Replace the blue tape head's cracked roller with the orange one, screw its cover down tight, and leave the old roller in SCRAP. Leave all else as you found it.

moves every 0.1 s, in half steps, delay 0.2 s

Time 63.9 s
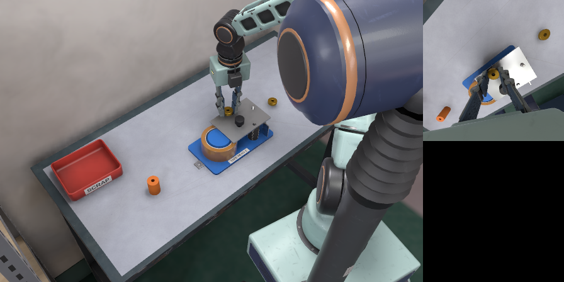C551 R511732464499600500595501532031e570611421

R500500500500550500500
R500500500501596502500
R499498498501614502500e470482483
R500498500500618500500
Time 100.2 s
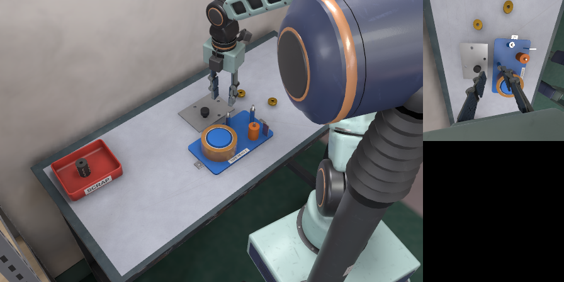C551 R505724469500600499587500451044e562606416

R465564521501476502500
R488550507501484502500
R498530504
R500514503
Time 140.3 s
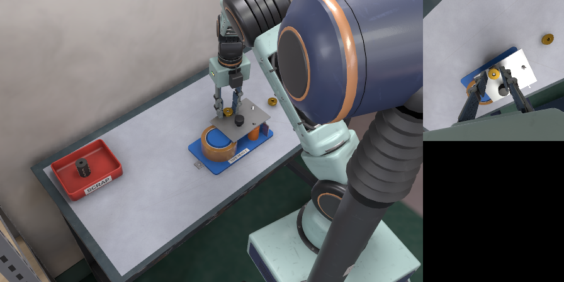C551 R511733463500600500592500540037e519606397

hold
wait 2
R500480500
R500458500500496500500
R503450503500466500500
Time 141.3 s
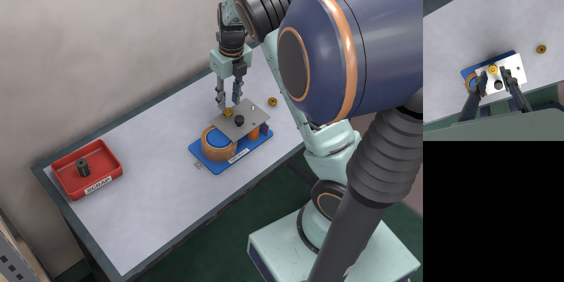C551 R512724464500600500578500563037e524601394

R540498529500390500509
R540500529502390499500
R538500528502392499500
R538500528500390500500
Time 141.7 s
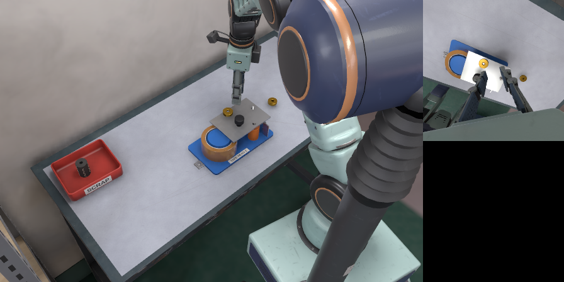C551 R519722470500600500508500600037e533600399

R543500530499388498500
R543502530500388497500
R537500529502392499500
R536502528500390500500
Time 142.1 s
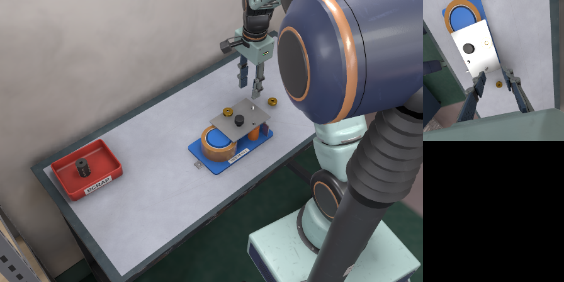C551 R528722476500600500432500573046e542600405

R538504528500390500500
R536508525500392500500
R531510521500390500500
R527514520500390497500e546516522
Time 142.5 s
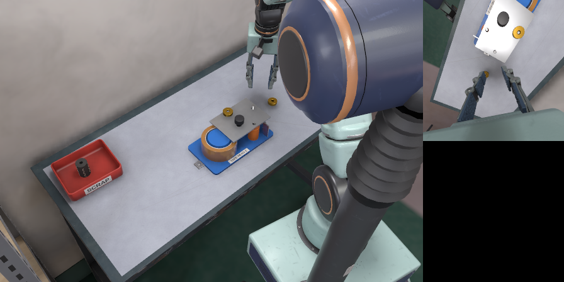C551 R536723482500600500400500498046e551602410

R525518518502390499500e545518523
R523522515500390500500e542518523
R520526515500390500500
R516530513499390498500
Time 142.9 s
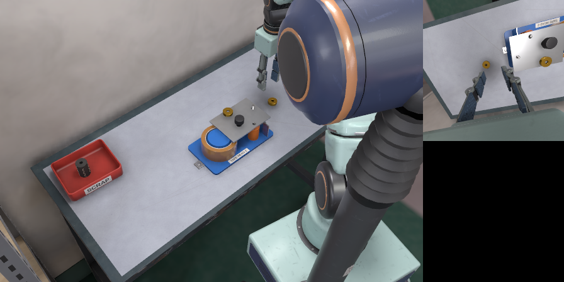C551 R542726487500600500434500425046e561606415

R512534508499390498500
R508538506500392500500
R507538505500394500500
R504536502500410500500
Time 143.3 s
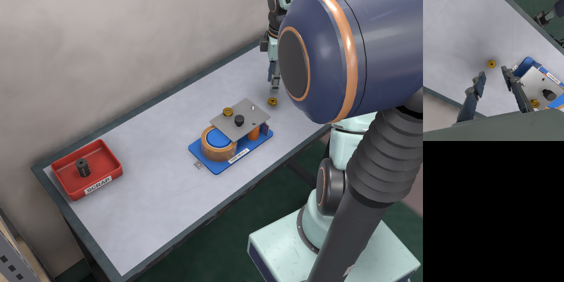C551 R546732489500600499512499401046e569611421

R501530502500428500500
R500520500502460499500
R500510500
R499504498500498500500
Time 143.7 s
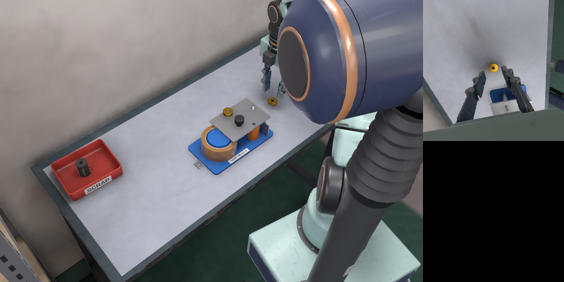C551 R547739490500600499568500427046e575617425

R500502500
hold
hold
hold
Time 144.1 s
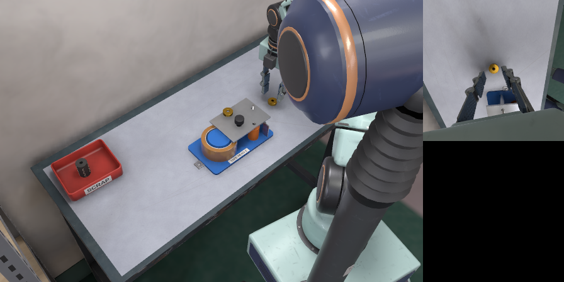C551 R547741490500600500577500436046e575617426

R503516500
R507532502
R504540502
R501534502
R500522500
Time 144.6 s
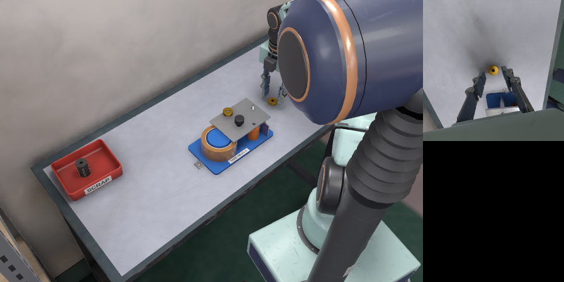C551 R547745490500600500576500435046e576619427

hold
hold
R500500500500500500474
hold
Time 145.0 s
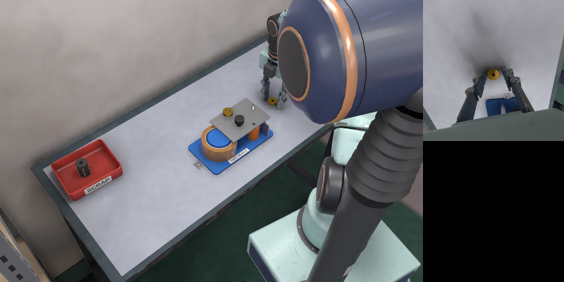C551 R548750490500600500576500435046e575622429

hold
hold
hold
hold
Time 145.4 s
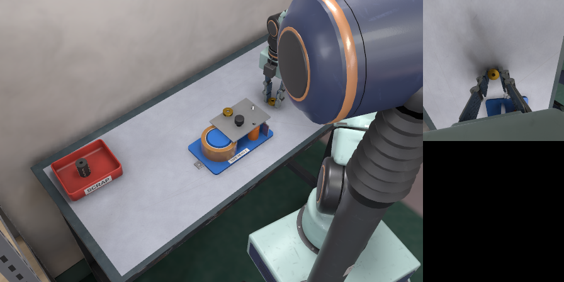C551 R548750490500600500576500435027e575622429

hold
hold
R500480500500500500490
R500458500
R500440500500492500500
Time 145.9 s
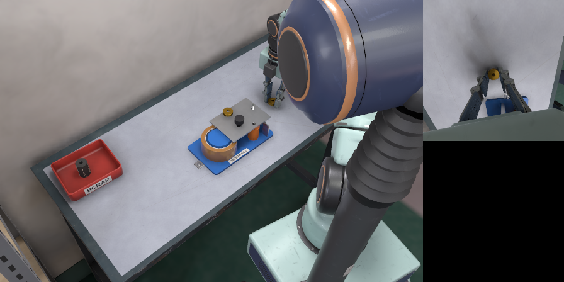C551 R548750490500600500576500435027e575622429

R499428498500478500500
R491414489500450500500
R481410477497424500500
R460428455497412500500
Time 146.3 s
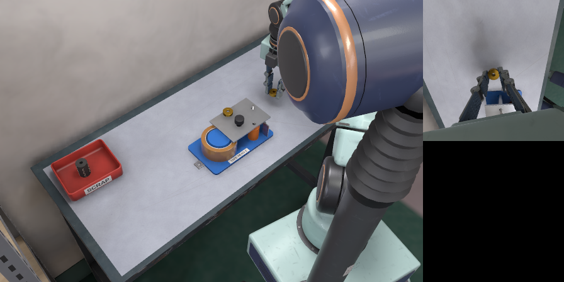C551 R548738490500600500581500441027e577616424

R442460436497412500500
R432486424499414498500
R437504430499424498500
R458522452498440501500
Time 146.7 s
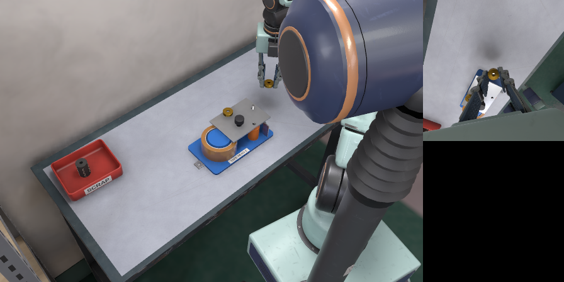C551 R539722481500600500600500500027e579607416

R479534478498458501500e513518515
R494528492498478501500e512520518
R499514498498494501500e505508509
hold
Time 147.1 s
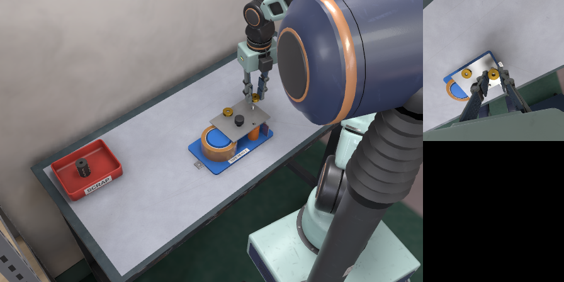C551 R530725470501600501590499543027e579607415

hold
hold
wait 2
R500504500500484500500
R498508501500470500500e517516512
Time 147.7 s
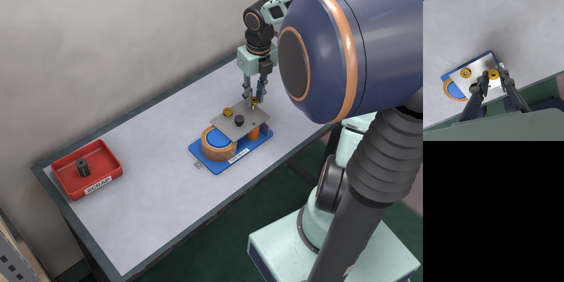C551 R529728470500600500588500548027e579608416

R498512501500476500500e520522515
R501514502500488500500e516518513
R500516500500494500500e509514511
R500514500500496500500
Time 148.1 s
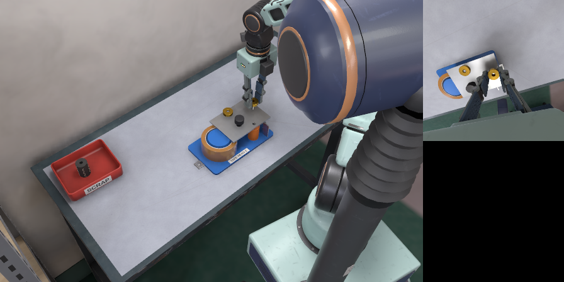C551 R529729470500600500580500561027e582610418

R499510498
R500504500
hold
hold
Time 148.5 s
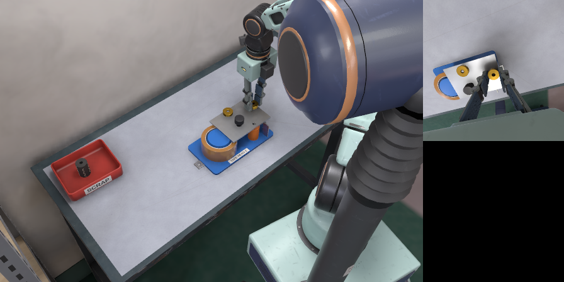C551 R529732470500600500578500563027e583612420

R500504500500548500500
R500504500500598500500
R500504500502618499500
R500504500503618500500
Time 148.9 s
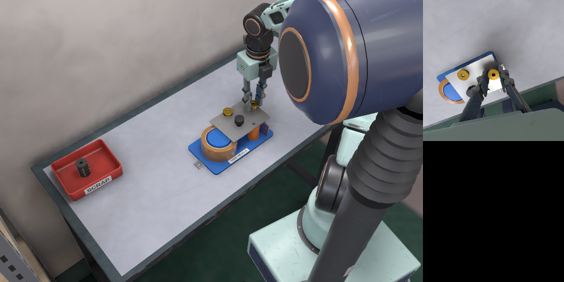C551 R529732470500600500586501552026e582612419

R500504500501618502500
R499504498501620502500
R499504498503620500500
R499504498501620502500
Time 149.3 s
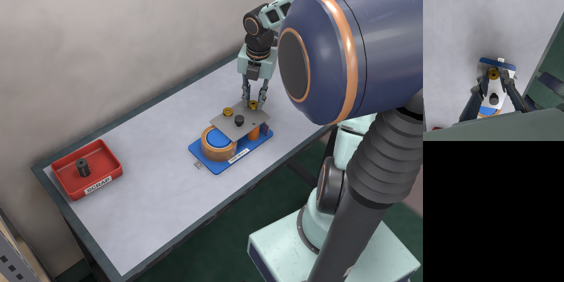C551 R530732470500600500590500457026e573607416

R499504498501620502500
R497504500501618502500
R497504500501620502500
R497504500501620502500
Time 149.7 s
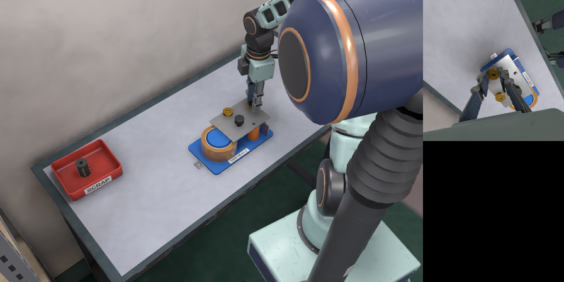C551 R530732470500600500523500403026e565604413

R497504500501618502500
R498504501501620502500
R498504501501622502500
R498504501501618502500
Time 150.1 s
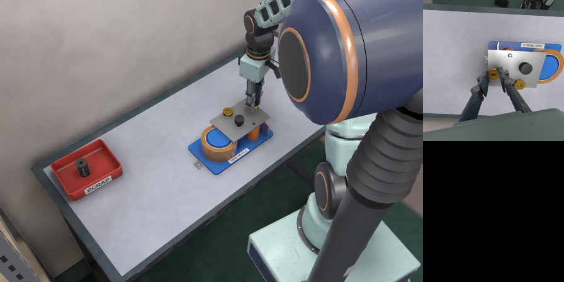C551 R530733470500600500438500422026e557602411

R498504501501620502500
R498504501501622502500
R498504501501620502500
R498504501501618502500
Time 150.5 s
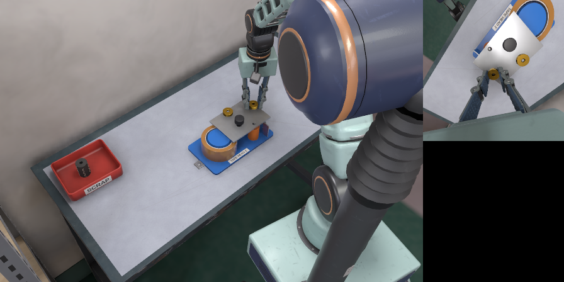C551 R530733470500600500400500499026e550601409

R498504501501620502500
R500504500501620502500
R500502500501622502500
R500502500501620502500
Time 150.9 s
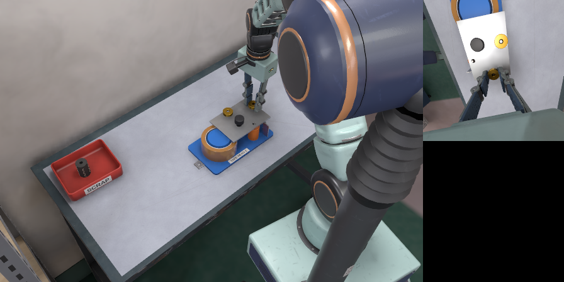C551 R530733470500600500428500569026e542602407

R500502500501620502500
R500502500501618502500
R500502500501606502500
R499502498500590500500e478508495
